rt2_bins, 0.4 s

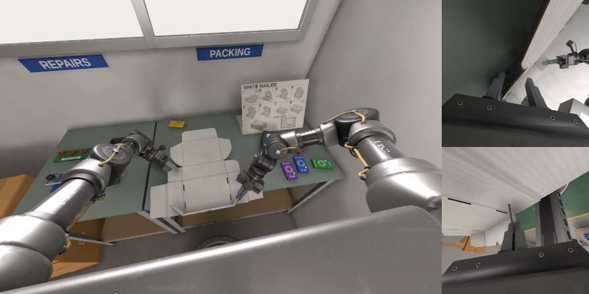R 340 -137 46, -33 51 -79, -61 -76 -23, 2. L 524 153 39, -51 -70 -50, -16 -49 85, 44. Base. Head -10 52. Camera 124 -15 714, 61 -11 -79, -18 -98 0

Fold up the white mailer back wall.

0 128 128 128 128 128 128 255 130 127 139 128 128 129 238 128 128 128 128 128
